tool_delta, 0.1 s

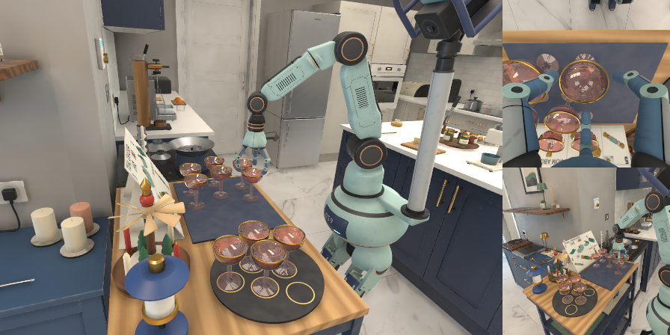R 32 436 1062, -1 100 0, -15 0 -99, 90, tips 0 -53 147, 45 26 147, -46 26 147. Base. Camera 585, 2 38 92, 100 -6 0

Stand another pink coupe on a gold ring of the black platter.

R500500504500500500502t500497500i503502500m497502500
